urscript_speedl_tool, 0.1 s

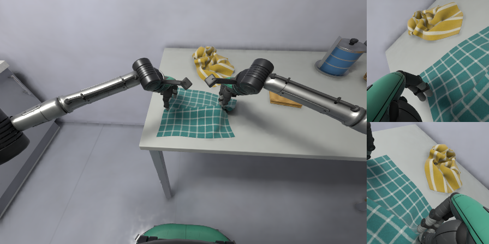R 146 426 422, -3 100 1, -3 -1 100, 0, tips 15 41 125, 24 51 126, 6 49 126, -10 43 56, -22 42 51. L -54 444 453, 1 100 1, -25 2 -97, 53, tips 15 -13 124, 24 -80 126, 6 -81 126, -10 -40 66, -22 -39 60. Base. Head 3 46. Camera 490, 0 79 62, 100 1 0

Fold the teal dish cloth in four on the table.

speedl(in_tool([0.000, 0.000, 0.000, 0.00, 0.00, 0.00]), a=5) # right
rq_move(255) # right
set_thumb([0.000, 0.000, 0.000]) # right
set_index([0.000, 0.000, 0.000]) # right
set_middle([0.000, 0.000, 0.000]) # right
set_ring([0.000, 0.000, 0.000]) # right
set_little([0.000, 0.000, 0.000]) # right
speedl(in_tool([0.016, -0.007, 0.021, 0.00, 0.00, 0.00]), a=5) # left
rq_move(117) # left
set_thumb([0.000, 0.000, 0.000]) # left
set_index([0.000, 0.000, 0.000]) # left
set_middle([0.000, 0.000, 0.000]) # left
set_ring([0.000, 0.000, 0.000]) # left
set_little([0.000, 0.000, 0.000]) # left
set_base([0.000, 0.000, 0.00])
set_head([0.00, 0.00])
